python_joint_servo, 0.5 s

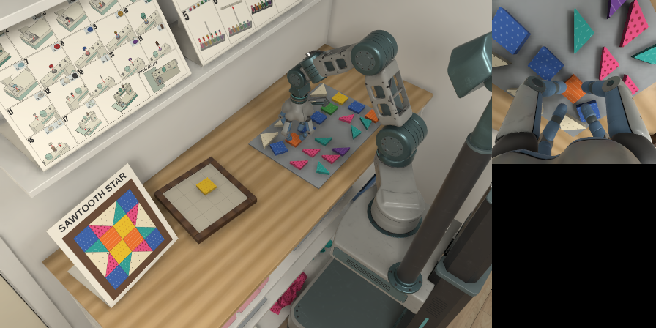R joints 55 -55 25 112 0 43 -90, 521 -139 57, 0 0 -100, 1 100 0, 45, tips 0 -32 157, 32 0 158, 0 32 158, -32 0 158. Torso joints 531. Base. Camera -102 852 1229, 43 -49 -76, -76 -65 -1
arm.servo_j([0.960, -0.952, 0.442, 1.953, -0.001, 0.747, -1.567])
arm.gripper.move(0.045)
arm.move_thumb(0.000, -0.032, 0.157)
arm.move_index(0.032, 0.000, 0.158)
arm.move_middle(0.000, 0.032, 0.158)
arm.move_ring(-0.032, 0.000, 0.158)
torso.move(0.531)
base.move(0.000, 0.000, 0.000)

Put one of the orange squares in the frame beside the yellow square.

arm.servo_j([0.960, -0.948, 0.477, 1.959, 0.000, 0.706, -1.571])
arm.move_middle(0.000, 0.032, 0.157)
